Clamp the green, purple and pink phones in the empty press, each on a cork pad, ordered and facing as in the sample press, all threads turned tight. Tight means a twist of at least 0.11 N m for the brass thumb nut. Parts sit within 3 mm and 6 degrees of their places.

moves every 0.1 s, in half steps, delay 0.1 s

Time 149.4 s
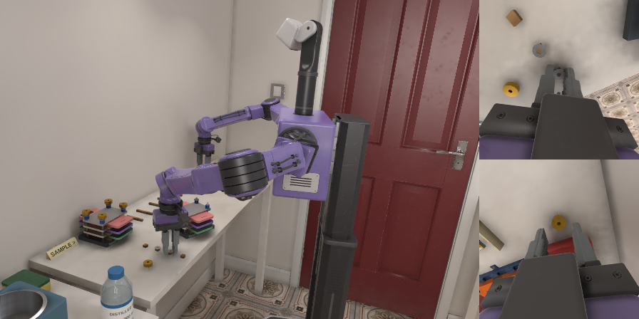C515 R462630667500600500419500559040e542550677 L456639484500600500591500541017e505554422

L500496500
L500476500500500500496
L501448502
L506410513
L516384530
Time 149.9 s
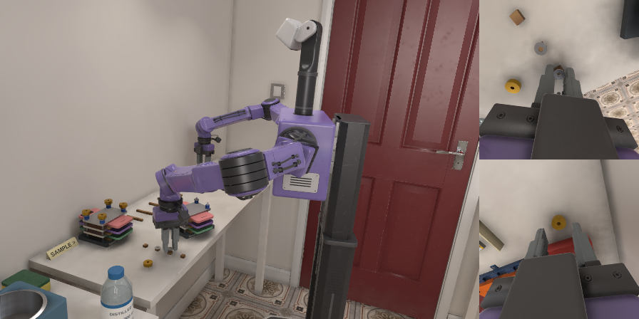C515 R462630667500600500419500559040e542550677 L456636484500600500591500541017e506553422

L528380563e490466510
L545396595
L557422623
L566444639
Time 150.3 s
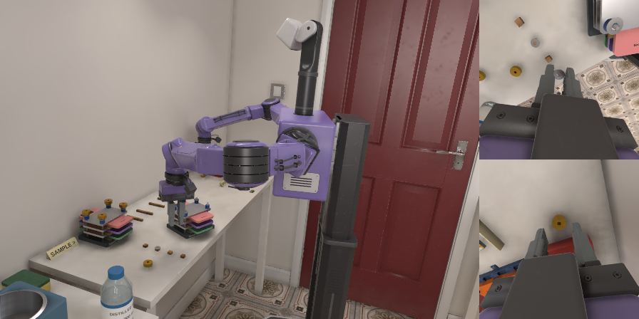C515 R462630667500600500419499559040e542550677 L460617492499600500591501541017e505548423

L570458646
L570466646e422440602
L565480630e431454601
L553496609
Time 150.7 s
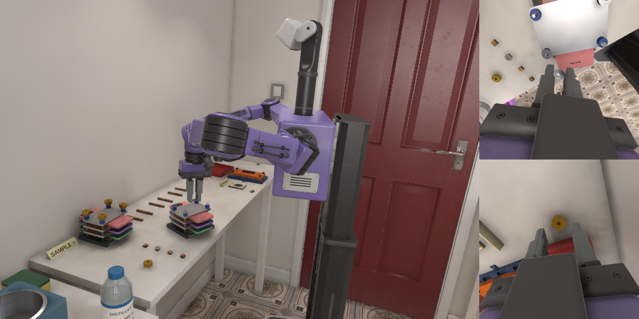C515 R462630667500600500419500559040e542550677 L469609513499600499591501541017e492536437

L538520576
L522536546
L512534521
hold
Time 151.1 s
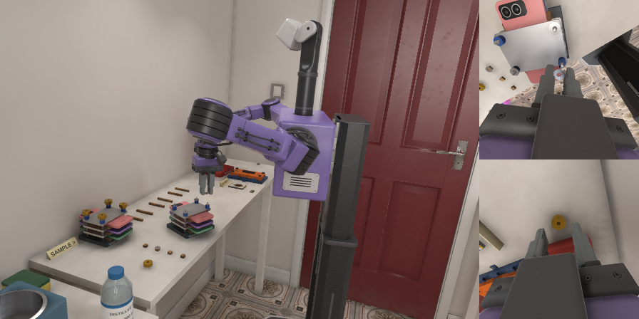C515 R462630667500600500419500559040e542550677 L478610531500600499591501541017e484532450

hold
hold
L500500500
hold
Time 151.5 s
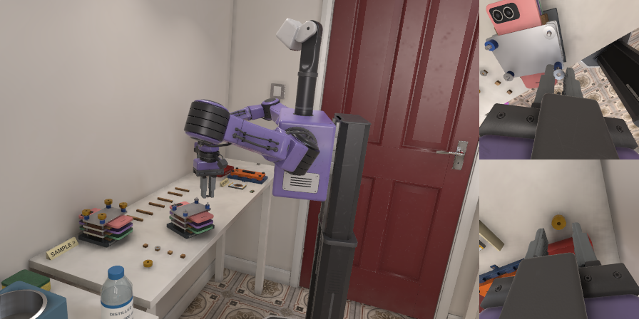C515 R462630667500600500419500559040e542550677 L479612532500600500591500541017e483533451

hold
L503510493
L504520488
L505524489
L503522493
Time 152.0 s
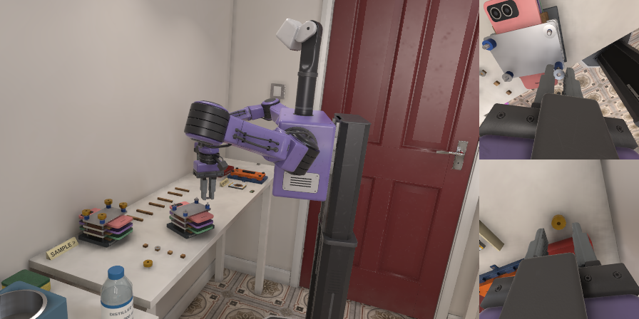C515 R462630667500600500419500559040e542551677 L479614531500600500591500541017e483534451

L501518497e496514498
L500518500e494516499
L500518500
L500518500
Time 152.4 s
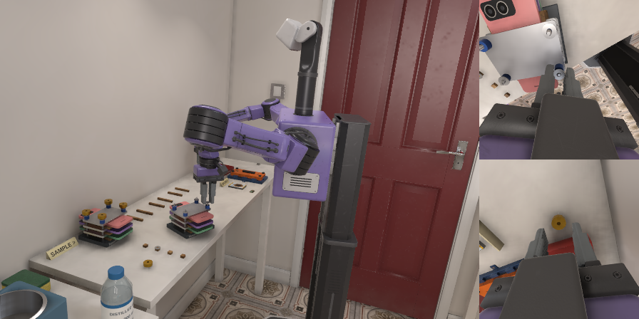C515 R462630667500600500419500559040e542551677 L479617530500600500591500541018e482536450

L500514500
hold
hold
hold
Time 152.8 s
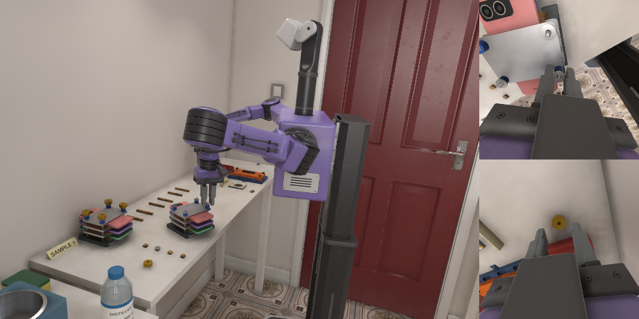C515 R462630667500600500419499559040e542551677 L479619530500600500591500541018e482537451

hold
L500500500
hold
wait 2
L500500500500500500510
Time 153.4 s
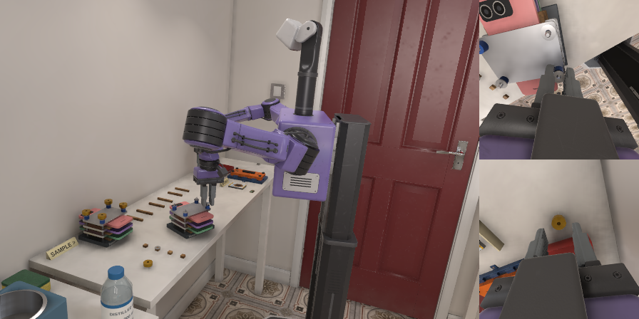C515 R462630667500600500419500559040e542551677 L479619530500600500591500541017e482537451

hold
hold
hold
L500496500
L500488500
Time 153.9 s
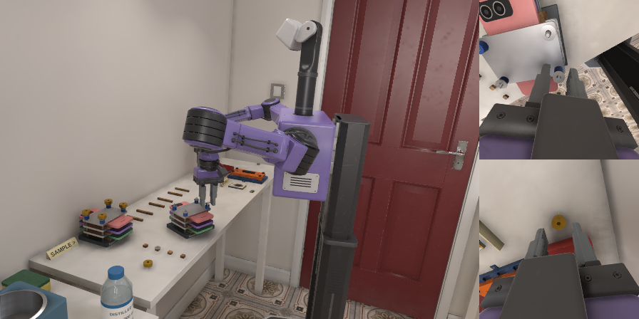C515 R462630667500600500419500559040e542551677 L479619530500600500591500541027e482537451

L502480499
L502474499
L502474499
hold
